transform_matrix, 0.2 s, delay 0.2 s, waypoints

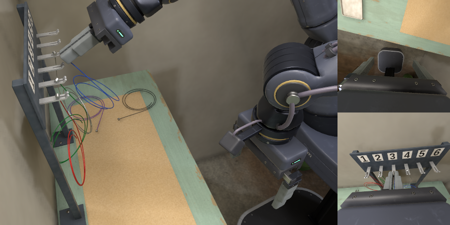R 677 -320 371, 85 -13 -51, -15 -99 0, 5. L 445 -21 214, 0 0 -100, 0 -100 0, 110. Camera 728 180 671, -33 -64 -69, -89 46 0
right matrix: 0.509 -0.151 0.848 0.677 -0.078 -0.989 -0.129 -0.320 0.857 0.000 -0.515 0.371; gripper: 0.005
left matrix: 1.000 0.000 -0.002 0.445 0.000 -1.000 0.002 -0.021 -0.002 -0.002 -1.000 0.214; gripper: 0.110

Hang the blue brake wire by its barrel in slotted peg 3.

right matrix: 0.516 -0.148 0.844 0.694 -0.075 -0.989 -0.127 -0.322 0.853 0.002 -0.521 0.367; gripper: 0.000
left matrix: 1.000 0.000 -0.001 0.445 0.000 -1.000 0.001 -0.021 -0.001 -0.001 -1.000 0.214
